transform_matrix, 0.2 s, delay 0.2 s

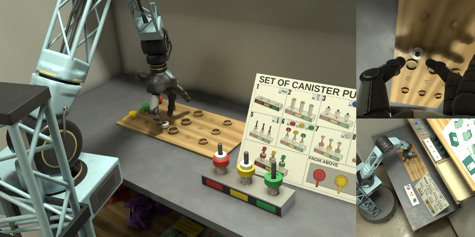R 617 -44 918, -2 -1 -100, 99 -13 -1, 47, tips 0 -36 176, 30 124 157, 0 34 178, -30 124 157. Camera -602 -660 1637, 80 37 -48, 37 -92 -10
matrix: 0.126 0.992 -0.016 0.617 0.992 -0.126 -0.011 -0.044 -0.013 -0.015 -1.000 0.918; gripper: 0.047; thumb: 0.000 -0.036 0.176; index: 0.030 0.124 0.157; middle: 0.000 0.034 0.178; ring: -0.030 0.124 0.157

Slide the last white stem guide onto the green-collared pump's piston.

matrix: 0.122 0.992 -0.004 0.625 0.992 -0.122 -0.006 -0.037 -0.006 -0.003 -1.000 0.915; index: 0.030 0.125 0.157
